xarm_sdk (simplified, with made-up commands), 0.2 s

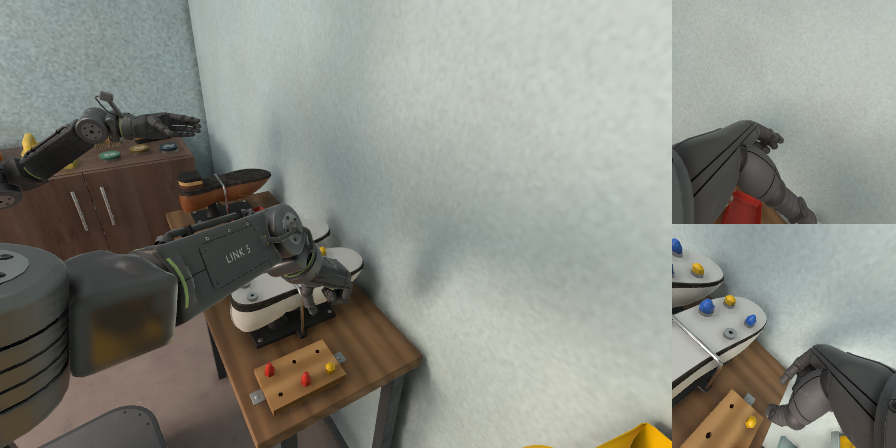R 509 -376 154, -2 1 -100, 100 -7 -2, 17, tips 12 19 104, 13 60 105, 5 36 62, -9 34 55, -18 32 50. L 496 201 302, 51 -85 -9, -86 -52 2, 81, tips 13 10 103, 18 -89 104, 3 -89 105, -11 -90 102, -24 -88 86. Base. Camera 238 -736 592, 53 66 -53, 79 -61 3
right.set_servo_cartesian([508.7, -376.0, 153.5, -178.8, -0.4, 86.2])
right.set_gripper_position(175)
right.move_thumb(12.4, 18.9, 104.2)
right.move_index(13.0, 60.0, 105.2)
right.move_middle(4.9, 36.3, 62.1)
right.move_ring(-8.6, 34.0, 55.1)
right.move_little(-18.2, 32.3, 49.5)
left.set_servo_cartesian([495.7, 201.0, 301.7, 166.7, -84.6, -45.7])
left.set_gripper_position(850)
left.move_thumb(12.6, 10.3, 103.3)
left.move_index(17.8, -89.0, 104.3)
left.move_middle(3.3, -89.5, 105.3)
left.move_ring(-10.6, -90.1, 102.1)
left.move_little(-23.6, -87.9, 85.7)
base.move(0.0, 0.0, 0.0)

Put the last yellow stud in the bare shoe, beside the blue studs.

right.set_servo_cartesian([501.3, -404.1, 95.6, -179.9, -0.2, 108.4])
right.move_thumb(12.3, 18.8, 104.1)
right.move_index(12.8, 59.8, 105.2)
right.move_middle(4.8, 36.4, 61.8)
right.move_ring(-8.7, 33.8, 55.2)
right.move_little(-17.7, 32.3, 49.3)
left.set_servo_cartesian([496.4, 201.2, 301.3, 166.8, -84.7, -45.8])
base.move(-0.2, -0.1, 0.0)
